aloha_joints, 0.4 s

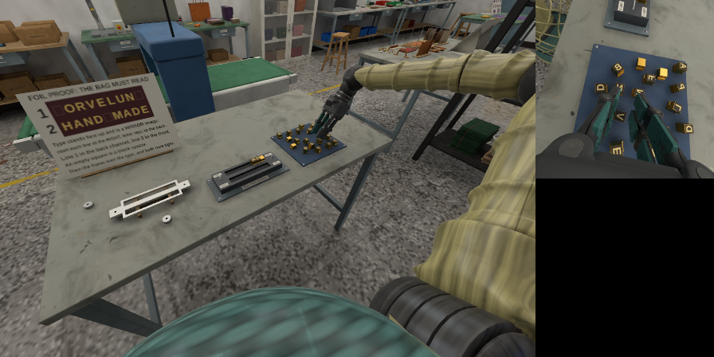R joints 135 60 28 87 -36 -70 -93, 736 -496 68, -3 50 -87, 100 6 0, 25. Torso joints 511. Base. Camera 126 -30 541, 65 -25 -72, -36 -93 0
[2.357, 1.056, 0.487, 1.517, -0.625, -1.223, -1.626, 0.23, 0.511, 0.000, 0.000, 0.000]

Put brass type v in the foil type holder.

[2.334, 1.056, 0.484, 1.519, -0.625, -1.199, -1.638, 0.23, 0.511, 0.000, 0.000, 0.000]
